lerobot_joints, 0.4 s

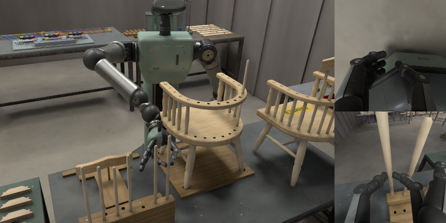R joints 105 24 -124 86 -15 -35 -141, 822 -72 887, 91 20 -37, 22 -98 0, 7, tips 0 -14 145, 23 96 135, 0 11 146, -23 96 134. L joints -10 29 -118 48 25 -24 -74, -140 295 212, 0 -2 -100, 100 1 0, 20, tips 0 20 145, 23 -18 146, 0 -18 146, -23 -18 146. Torso joints 555. Base. Camera 1656 -192 1566, -87 12 -48, 12 99 3
{"right_j1.pos": 105.0, "right_j2.pos": 23.8, "right_j3.pos": -123.8, "right_j4.pos": 85.5, "right_j5.pos": -15.3, "right_j6.pos": -34.9, "right_j7.pos": -140.6, "right_grip.pos": 5, "right_thumb_x.pos": 0.0, "right_thumb_y.pos": -13.8, "right_thumb_z.pos": 144.5, "right_index_x.pos": 23.0, "right_index_y.pos": 95.8, "right_index_z.pos": 134.7, "right_middle_x.pos": 0.0, "right_middle_y.pos": 10.7, "right_middle_z.pos": 146.0, "right_ring_x.pos": -23.0, "right_ring_y.pos": 96.4, "right_ring_z.pos": 134.4, "left_j1.pos": -10.0, "left_j2.pos": 28.7, "left_j3.pos": -118.3, "left_j4.pos": 48.4, "left_j5.pos": 25.2, "left_j6.pos": -24.0, "left_j7.pos": -73.8, "left_grip.pos": 16, "left_thumb_x.pos": 0.0, "left_thumb_y.pos": 19.9, "left_thumb_z.pos": 144.8, "left_index_x.pos": 23.0, "left_index_y.pos": -17.7, "left_index_z.pos": 146.3, "left_middle_x.pos": 0.0, "left_middle_y.pos": -17.7, "left_middle_z.pos": 146.3, "left_ring_x.pos": -23.0, "left_ring_y.pos": -17.7, "left_ring_z.pos": 146.3, "t1.pos": 555.3, "forward.pos": 0.0, "left.pos": 0.0, "turn_left.pos": 0.0}

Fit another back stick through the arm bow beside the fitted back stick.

{"right_j1.pos": 115.0, "right_j2.pos": 27.4, "right_j3.pos": -119.2, "right_j4.pos": 91.8, "right_j5.pos": -27.6, "right_j6.pos": -31.4, "right_j7.pos": -134.9, "right_grip.pos": 0, "right_thumb_x.pos": 0.0, "right_thumb_y.pos": -6.2, "right_thumb_z.pos": 141.7, "right_index_x.pos": 23.0, "right_index_y.pos": 84.8, "right_index_z.pos": 141.7, "right_middle_x.pos": 0.0, "right_middle_y.pos": -0.2, "right_middle_z.pos": 141.4, "right_ring_x.pos": -23.0, "right_ring_y.pos": 86.8, "right_ring_z.pos": 140.8, "left_j1.pos": -9.9, "left_j2.pos": 28.9, "left_j3.pos": -118.3, "left_j4.pos": 48.9, "left_j5.pos": 25.3, "left_j6.pos": -24.2, "left_j7.pos": -74.0, "left_grip.pos": 16, "left_thumb_x.pos": 0.0, "left_thumb_y.pos": 19.8, "left_thumb_z.pos": 144.8, "left_index_x.pos": 23.0, "left_index_y.pos": -18.6, "left_index_z.pos": 146.7, "left_middle_x.pos": 0.0, "left_middle_y.pos": -18.6, "left_middle_z.pos": 146.7, "left_ring_x.pos": -23.0, "left_ring_y.pos": -18.6, "left_ring_z.pos": 146.7, "t1.pos": 554.4, "forward.pos": 0.0, "left.pos": 0.0, "turn_left.pos": 0.0}
